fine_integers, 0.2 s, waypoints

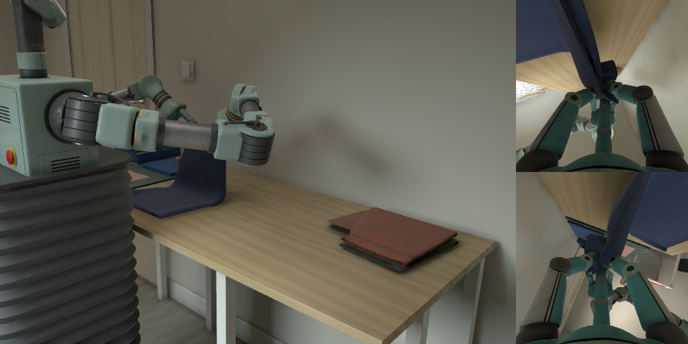R 572 -61 211, 24 73 -64, -94 33 2, 1, tips 0 -14 146, 2 4 147, -7 2 148. L 573 63 212, 24 -73 -64, 94 33 -2, 3, tips 0 14 147, -3 -4 144, -10 1 149. Base. Camera -454 -1181 519, 71 65 -27, 68 -73 1
57193,-6110,21074,-13563,19261,6608,142,0,-1409,14572,201,418,14690,-709,211,14828,57255,6291,21156,13606,19274,-6548,313,0,1388,14667,-332,-373,14369,-977,104,14877,0,0,0

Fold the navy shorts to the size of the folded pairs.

57556,-6236,20892,-13534,19336,6608,4042,0,1332,12730,-3104,-1840,11182,3132,-1820,11153,57599,6395,20939,13583,19351,-6556,4169,0,-1662,12595,-2934,1725,11396,3150,1819,11059,-1871,0,0
